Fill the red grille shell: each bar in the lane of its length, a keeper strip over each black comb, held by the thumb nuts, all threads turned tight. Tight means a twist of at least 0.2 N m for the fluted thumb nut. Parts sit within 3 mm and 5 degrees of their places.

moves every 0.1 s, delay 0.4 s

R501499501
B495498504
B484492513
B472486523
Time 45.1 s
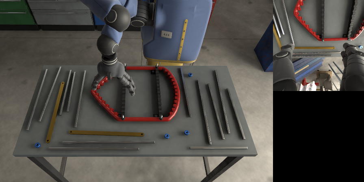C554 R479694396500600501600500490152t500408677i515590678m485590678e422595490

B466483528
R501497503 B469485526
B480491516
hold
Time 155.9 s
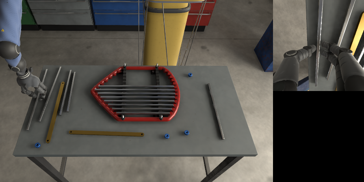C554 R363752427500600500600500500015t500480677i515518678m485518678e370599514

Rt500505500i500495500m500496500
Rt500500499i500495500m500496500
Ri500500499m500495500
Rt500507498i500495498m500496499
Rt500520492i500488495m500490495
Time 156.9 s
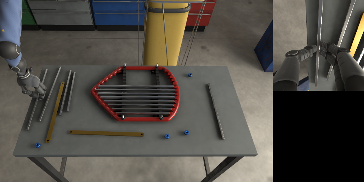C554 R363752427500600500600500500005t500485676i515513678m485513678e370599514

hold
hold
hold
R501497502
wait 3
R501486501
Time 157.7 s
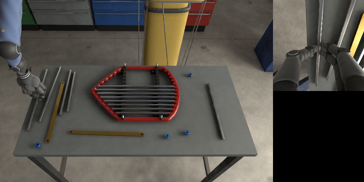C554 R363752427500600500600500500003t500487676i515513678m485513678e370599514

R501474501
R504460502500499500500
R510453502500497500500
R527459505500492501500
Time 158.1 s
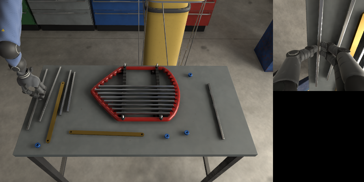C554 R363752427500600500600500500003t500487676i515513678m485513678e370599514

R544471507500487501500
R555484508501484501500
R558493508501483501500
R559498509500482502500e501500492
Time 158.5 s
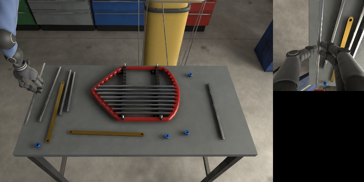C554 R366736427500600500600500503003t500487676i515513678m485513678e368594521

R559499510500482501500e501499492
R558497510499482501500e503501488
R558498511500482501500
R559499510500482501500
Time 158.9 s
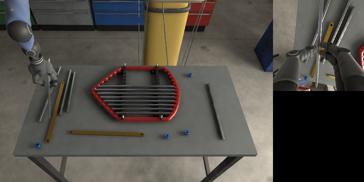C554 R388731431497600499597503526003t500487676i515513678m485513677e367593524

R559499510499482500500
R559498509499482500500
R559498510499482500500e507504476
R559498510499482501500e508502471
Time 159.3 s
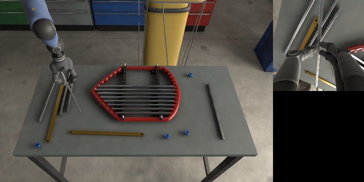C554 R412730435495600497586506550003t500487676i515513678m485513677e368593520

R558498510499483501500
R559498509499483500500t500527486m500478489
R559499510499482500500
R558498510499482500500e518508462
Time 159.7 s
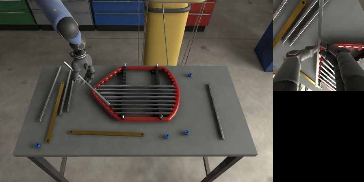C554 R437731438495600494570508571003t500487676i515513678m485513677e371595511

R558498510499482500500e519507460
R559498510499482500500e523510458
R559499510498482500500e526510457
R559499510498482500500
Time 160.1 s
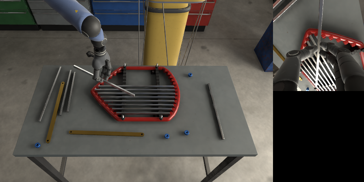C554 R461731442496600491549510587003t500487676i515513678m485513677e376598495

R558501510499483500500
R554507510499484500500
R547512508499485499500e532518468
R532518506499490499500e522518482
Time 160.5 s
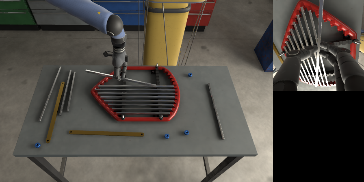C554 R485731446498599488525512596003t500487676i515513678m485513677e387602475

R516520504500495499500
R505513503
hold
R501498501499500500500
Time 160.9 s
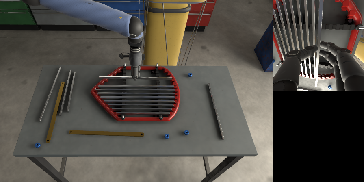C554 R506735449501599486503514599003t500487676i515513678m485513677e403609456

hold
hold
hold
hold
